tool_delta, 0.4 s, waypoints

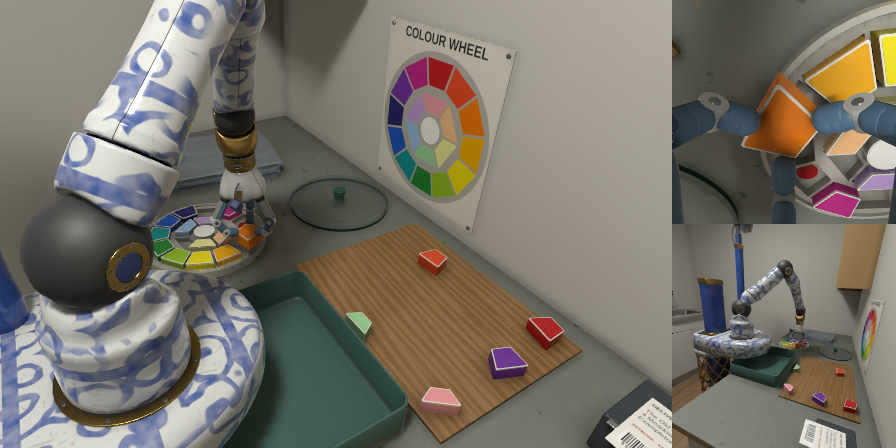R -165 544 769, 3 100 -1, -89 3 46, 39, tips 0 -26 132, 25 14 132, -24 14 132. Base. Camera 614, 2 56 83, 100 -3 0

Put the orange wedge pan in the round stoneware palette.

R494527511499499487486t500504498i492497496m509497496 B500500500
